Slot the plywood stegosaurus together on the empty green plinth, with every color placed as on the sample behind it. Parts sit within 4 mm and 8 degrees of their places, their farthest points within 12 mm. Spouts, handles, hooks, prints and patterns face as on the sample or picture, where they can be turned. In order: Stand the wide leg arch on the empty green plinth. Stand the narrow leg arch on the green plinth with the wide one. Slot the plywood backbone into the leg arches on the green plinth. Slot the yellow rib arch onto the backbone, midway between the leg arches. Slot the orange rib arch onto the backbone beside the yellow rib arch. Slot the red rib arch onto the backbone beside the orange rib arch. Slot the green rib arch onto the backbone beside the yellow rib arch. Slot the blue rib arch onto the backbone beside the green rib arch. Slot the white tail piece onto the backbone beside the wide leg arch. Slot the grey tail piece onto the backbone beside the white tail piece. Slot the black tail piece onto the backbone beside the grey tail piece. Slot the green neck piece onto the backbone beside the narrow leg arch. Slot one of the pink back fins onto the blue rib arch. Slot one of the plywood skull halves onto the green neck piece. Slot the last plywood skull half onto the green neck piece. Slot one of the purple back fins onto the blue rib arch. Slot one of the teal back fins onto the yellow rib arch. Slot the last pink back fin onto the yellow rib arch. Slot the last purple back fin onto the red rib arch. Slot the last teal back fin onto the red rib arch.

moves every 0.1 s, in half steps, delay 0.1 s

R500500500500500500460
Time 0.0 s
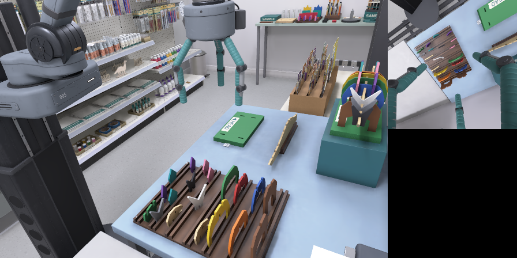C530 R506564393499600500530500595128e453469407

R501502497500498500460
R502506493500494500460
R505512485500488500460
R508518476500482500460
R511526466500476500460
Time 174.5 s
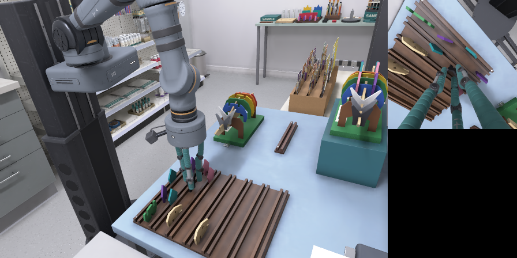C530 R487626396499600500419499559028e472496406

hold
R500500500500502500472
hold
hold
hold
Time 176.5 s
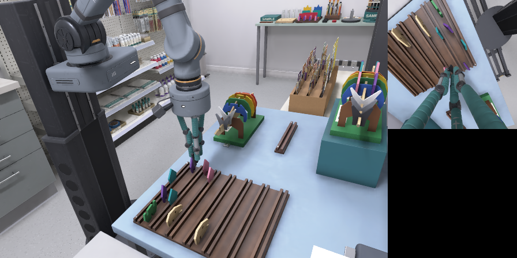C530 R492608406499600499403499526011e469481418

R516478530501470502500
R516482530500470500500
R516486530502470499500
R515486528502468499500
R516488530500468500500
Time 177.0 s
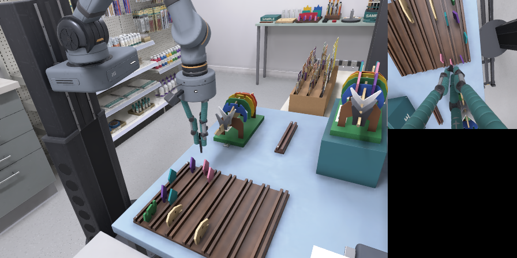C530 R496603414499600500400499496011e470478425

R516488530500470500500
R516488530501470502500
R516488530501470502500
R516488530500470500500
R516486530500468500500
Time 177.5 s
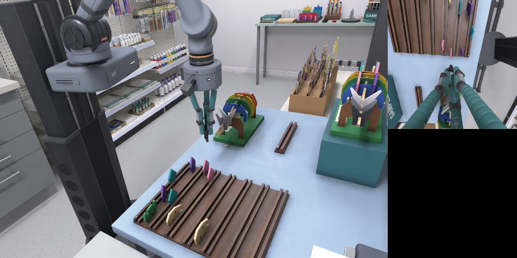C530 R501600423499600499406499467011e471476431

R514486531500468500500
R516488530500470500500
R515490528500470500500
R515490528500468500500
R516490530500468500500
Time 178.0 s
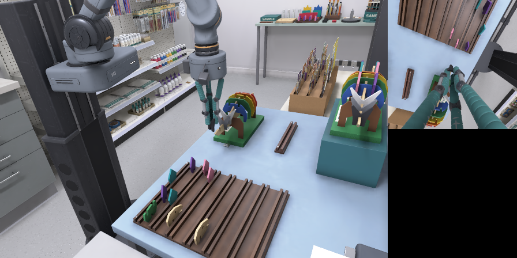C530 R505597431499600499420498440011e472474437

R516492530501470502500
R514494531501470502500
R516496530500468500500
R515498528500470500500
R511510524502476499500
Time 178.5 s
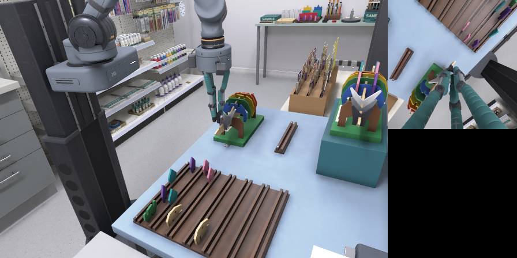C530 R509595439498600499441498419011e474474443

R508522516502484499500
R505526509500490500500
R501522504
hold
R500502500
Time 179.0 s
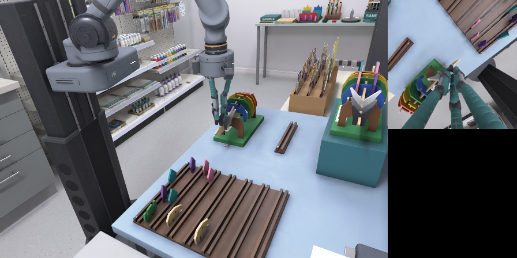C530 R511600442498600499449498414011e478477444

hold
hold
R500504500
R500508500
R500508500
R500508500
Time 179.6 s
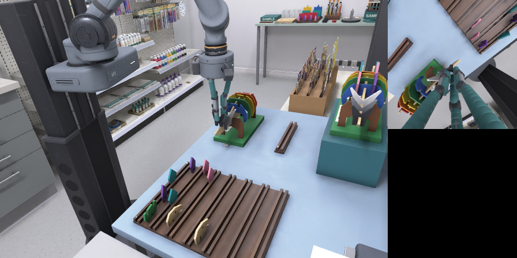C530 R511601442498600499449498414011e479478444

R500510500
R500512500
R500510500
R500508500
hold
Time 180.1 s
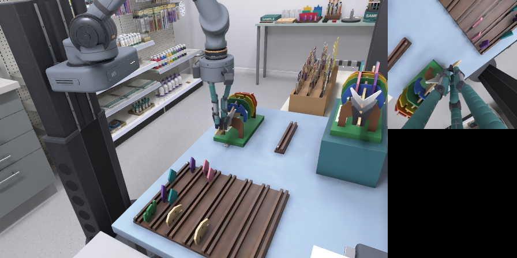C530 R511604442498600499448498414011e480480444

hold
hold
R502506499502500499500
R501508497506500498500
R499510498507500495500
R499510498507498495500
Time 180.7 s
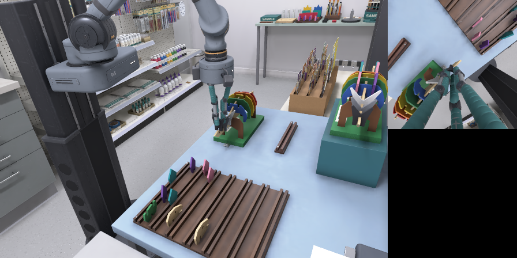C530 R510605441499600501448500415011e480480442

R502508499509498495500
R502506499511500494500e466520472
R501506504502500499500
R503506507489500506500
R505508507491500505500
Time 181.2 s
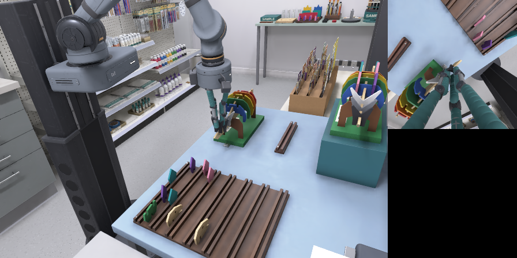C530 R510606440501600504449504414011e478483441

R503508503506500498500
R502506493514500491500e462524467
R500506494515500490500e433542464
R501504502e443542481
R502504506498500501500e476520505
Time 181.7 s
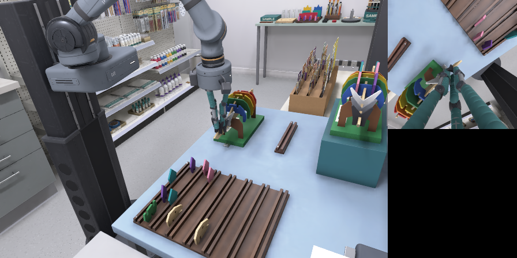C530 R510607440504600509448509415011e468489436

R503504507493500505500
hold
R501504504500498500500
R501504504
hold
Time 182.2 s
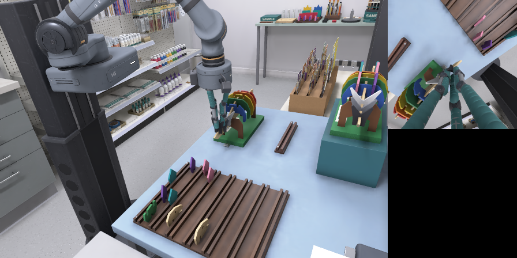C530 R510607440502600505449505414011e469490438

R501506504502500499500
R501510502503500497500
R501512502507500495500
R500512500509500496500
R501512502504500499500
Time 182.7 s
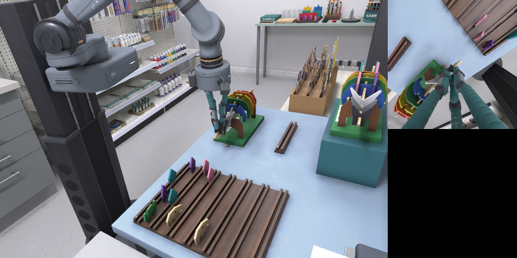C530 R509607440504600508449509415011e468490437

R502514506493500505500
R501514504495500504500
R502512499507500497500
R499510498511500494500
hold
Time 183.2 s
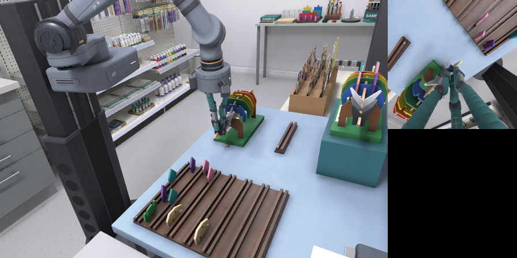C530 R509609440505599510449511415011e467491435

R501508502498500501500
hold
hold
hold
R501508502502500499500
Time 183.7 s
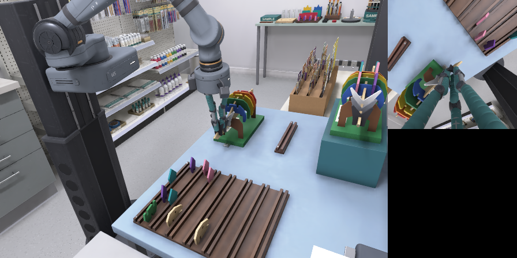C530 R509609440505599509449510415011e468491436

hold
R501512504495500504500
R505516507490500508500
R503516503499500503500
R501512502511500494500
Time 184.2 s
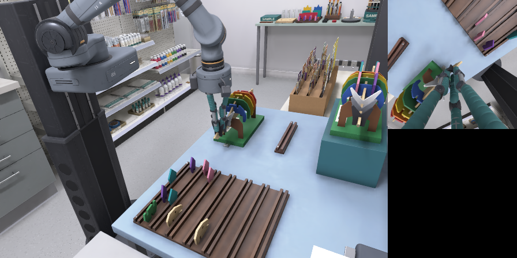C530 R510610440502600506448506415011e470491437

R501508502509498495500
R501508504498498501500
R503508503
Re464542507
hold
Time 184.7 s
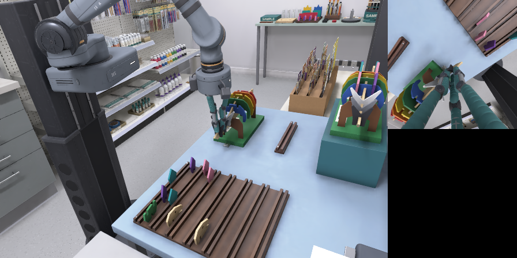C530 R510610440502600507449507414011e466495437

hold
hold
hold
R501502504500500500500
hold
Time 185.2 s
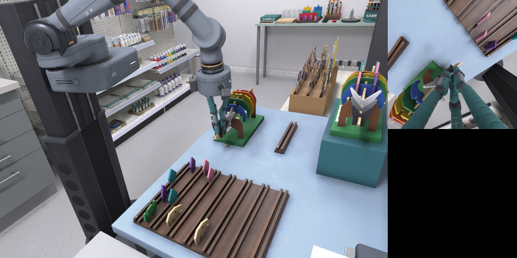C530 R510611440503600507449508414011e464497437

hold
hold
Re476534505
Re466546506
R501504502
R501506502
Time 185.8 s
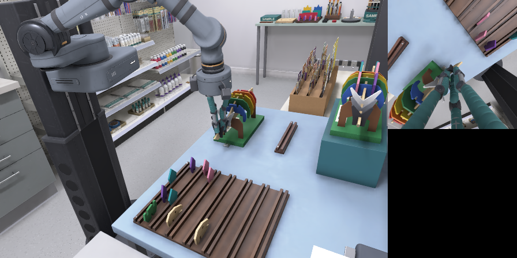C530 R510611440503600507449508414011e460502438

R503508503506500498500e505486492
R502508506507502495500e523466487
R504510505500500500500
R505510509490498508500
R505510507497498503500e519502506
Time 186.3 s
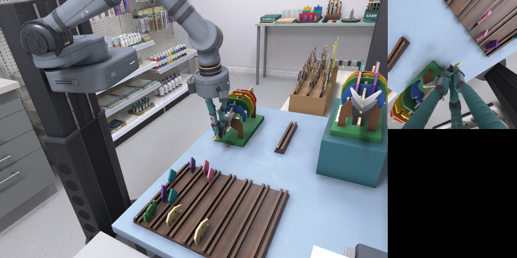C530 R510611440504600508449508415011e465498438

R503510503509500495500e508496486
R503510503e506498487
R504510505502500499500
hold
hold
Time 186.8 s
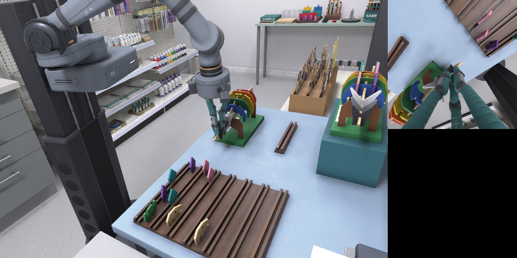C530 R510612440504600509449510415011e466496436

R505504509498500501500
R506500511497500503500
R508498510497500503500
R507496508497498503500
R505494507494498502500
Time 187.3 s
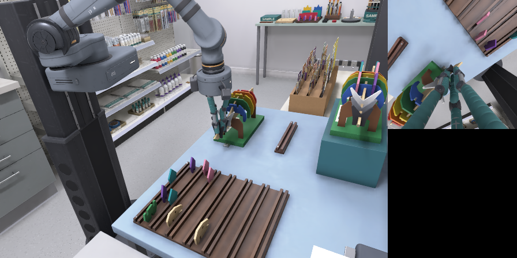C530 R510611441502600505448505414011e468495438

R503492503494500502500
hold
hold
R499500498500500500500
hold
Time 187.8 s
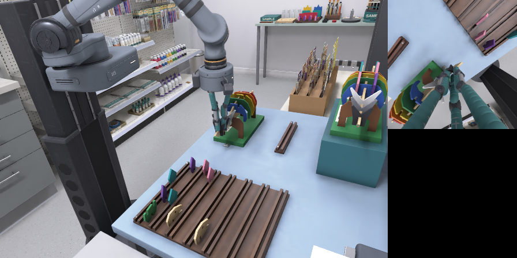C530 R511610441500600502449502414011e468495440

hold
R500498500498500501500
R500496500496500501510
R500498500498500501507
hold
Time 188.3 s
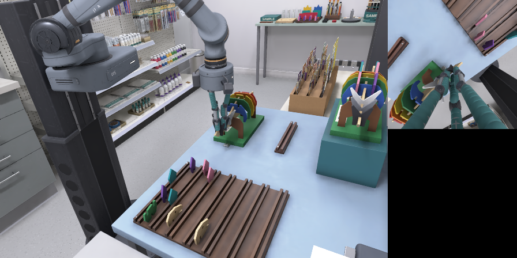C530 R511609441499600500449500414012e468494441

hold
R500498500
R500488500
R500476500
R500458500
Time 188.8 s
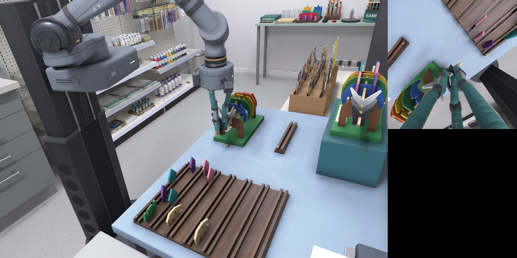C530 R511608441500600501449500414018e467493440

R497444497498502501500
R480454476499516503500
R464474451501530502510
R457496437500536500500
R454510436500538500500
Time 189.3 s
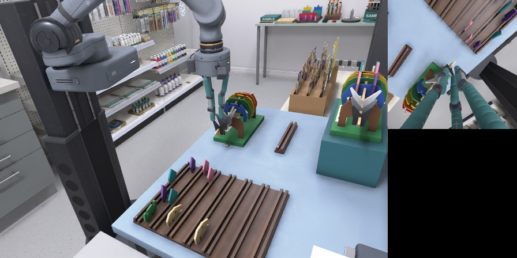C530 R505597434499600500436500423022e460485436

R453518439501538502500e468508467
R455518438500536500500
R452518437500536500500
R454516436500538500500
R454518436500538500500
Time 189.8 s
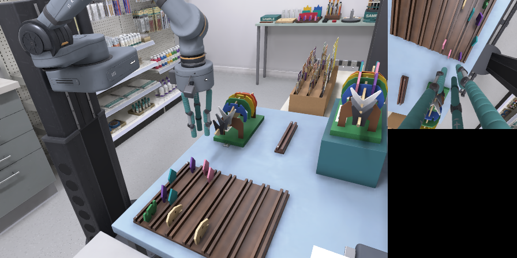C530 R492602417500600501413500451028e451487426

R455518438498538501500
R454518436498538501500
R454518436501538502500
R454518436500538500500
R455516438498536501500
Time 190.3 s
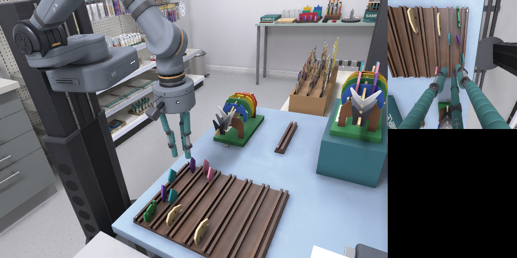C530 R480607399499600501401500486028e444489415

R453516439498536501500
R454518436500538500500e481504456
R454520436500538500500
R458522439498536501500
R461524448498532501500
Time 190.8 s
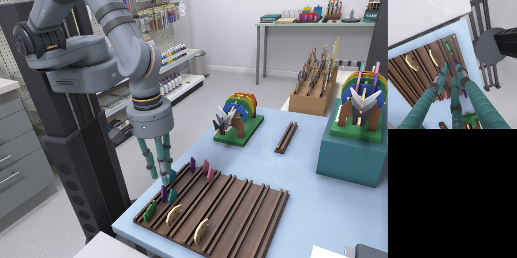C530 R467612382500600501402499522028e438492404

R469526458498524501500
R480522469498516501500
R488516481500510500500
R495508493500506500500
R497502499
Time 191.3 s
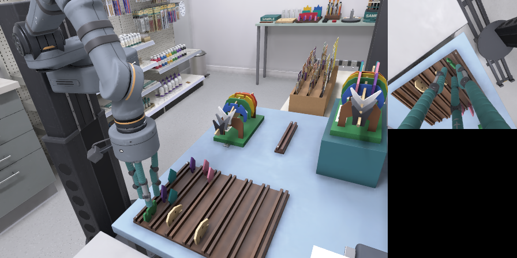C530 R460618373500600501408499539028e436496398

hold
hold
R500510500
R500518500
R500522500
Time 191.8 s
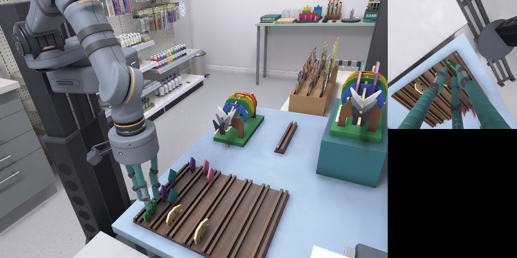C530 R460620373499600501408499539028e436498397

R500522500
R500524500
R500524500
R500520500
R502512499
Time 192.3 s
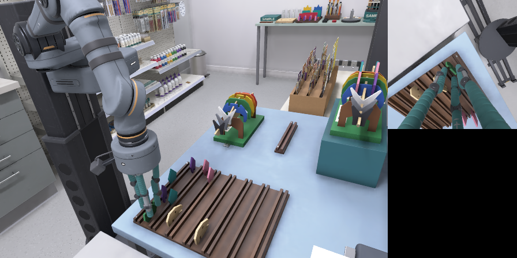C530 R460626373499600501408499539028e438502396

hold
hold
R500500500498498501472
hold
R500500500500500500500
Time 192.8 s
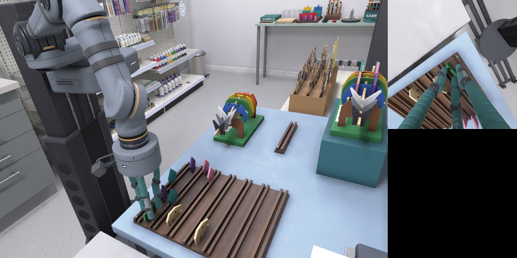C530 R460627373499600500408499539024e439503396

hold
hold
hold
hold
hold
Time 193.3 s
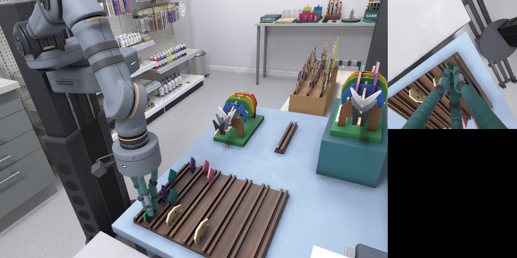C530 R460627373499600500408499539011e438503396

hold
hold
R500488500
R500476500
R498458501
R502442506500502500500
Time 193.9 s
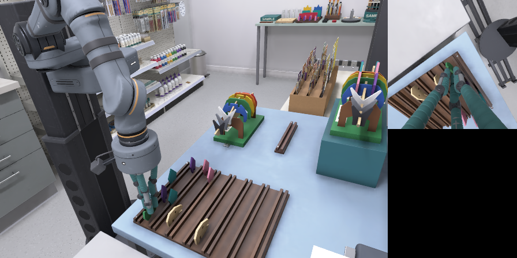C530 R460623373499600500408499539011e437499397

R516430526500510500500
R531426548501518502500
R545440568501524502500
R554460580503528501500
R557472583503530501500
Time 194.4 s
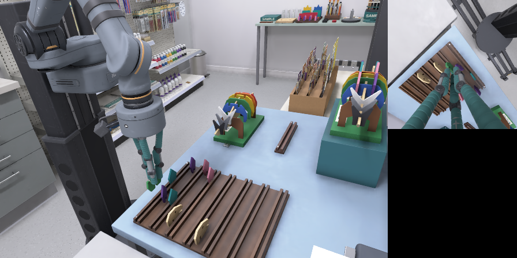C530 R468605385499600500415500552011e439485409

R555476584502532499500
R556478586502532499500
R556476586502532499500
R556476586500532500500e524494551
R556476586500530500500
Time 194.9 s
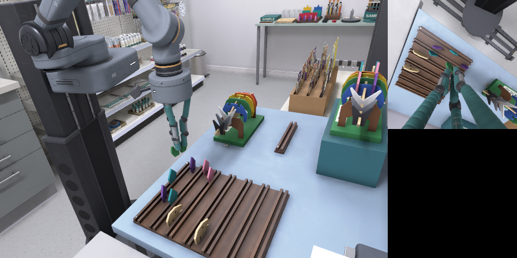C530 R484598408499600500435499576011e447481424

R554476586502530499500
R556476586502532499500
R557476583502532499500
R557476583500532500500
R556476586500532500500
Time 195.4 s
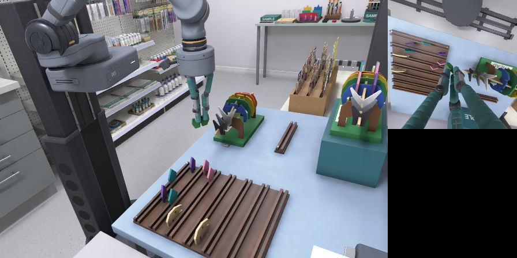C530 R500591431499600500460500592011e456479437

R556476586502532499500
R556480586502532499500
R555482584500532500500e539516541
R558488585500532500500
R557494588500532500500
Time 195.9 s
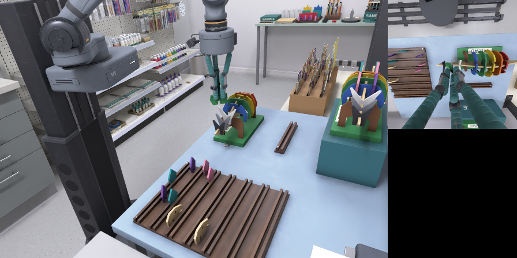C530 R515586455498600500490500599011e468482449

R559498587499532498500
R559498587499532498500
R557498588501532497500
R556502586501530497500
R556508586500530500500
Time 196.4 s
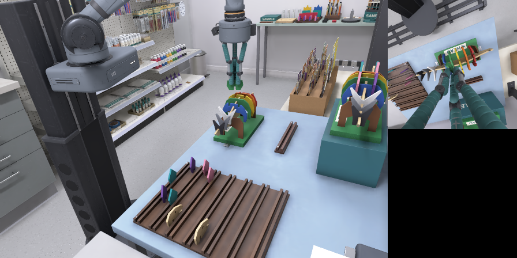C530 R531585479498600500521501598011e483489464

R558516585500532500500e554546558
R557532581499530498500e550554558
R549544573499528498500e547554557
R537548557501520497500e535550542
R524548536501512497500
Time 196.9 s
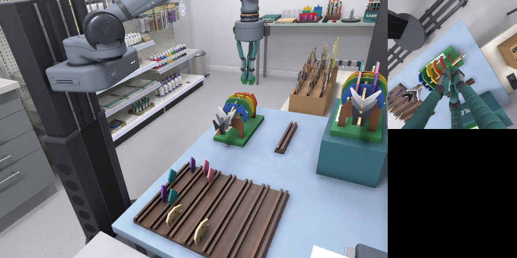C530 R546593501497600499547502588011e497504480

R514538514501506497500
R505528502501502497500
R502514499
hold
hold
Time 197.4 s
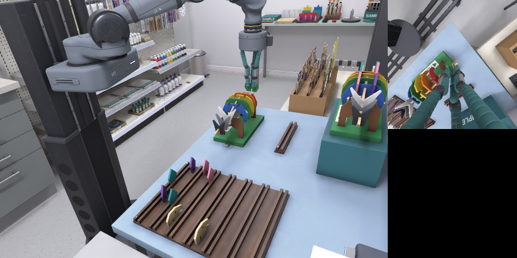C530 R549601504498600500551501586011e499508482

hold
hold
R499504498
R502508499
R502510499
R503510501
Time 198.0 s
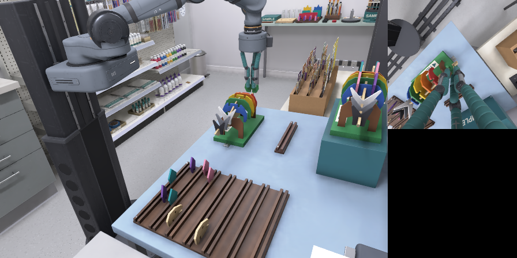C530 R549602504498600500551501586011e499509482

R500512500499502498500
R500516500
R500516500
R499514498
R499518498
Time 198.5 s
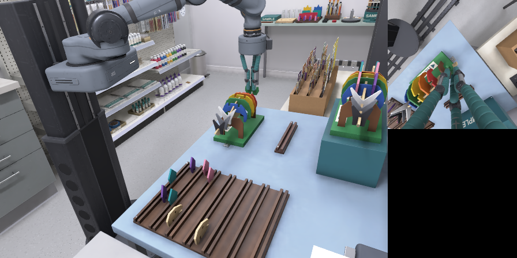C530 R549604504500600500552501586011e499510482

R499522498
R499524498
R499526498
hold
hold
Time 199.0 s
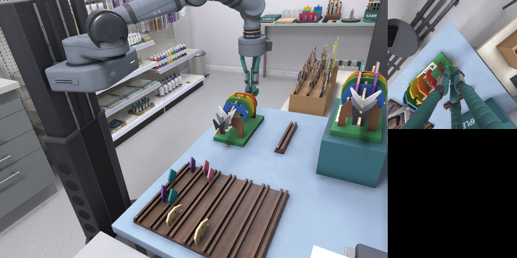C530 R549606505500600500552500586011e499511482

hold
R499522496
R499526496
R498528494
R498528494
R498528494
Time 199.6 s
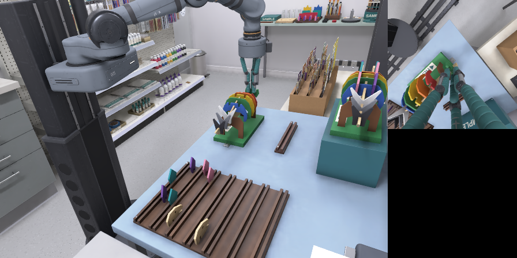C530 R549607505500600500552500586011e499512482

R498528494497500503500
hold
hold
hold
R496520495
R498522494
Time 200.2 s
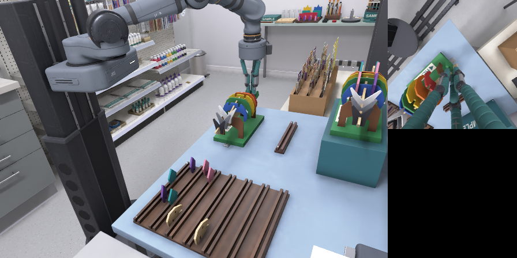C530 R549609505500600500552500586011e500513482

hold
hold
hold
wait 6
R495520493504500500500
R495520491506500498500
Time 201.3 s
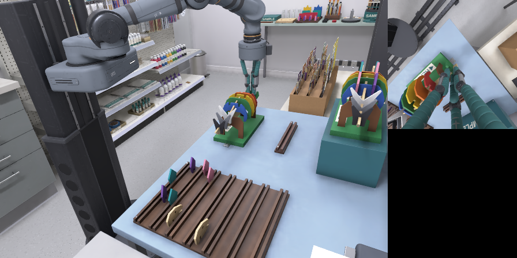C530 R549609505500600501552499586011e499513481

R495518493495500504500
R498520494485500512500
R498520494494500507500
R495518491509500495500
R494516489507500495500
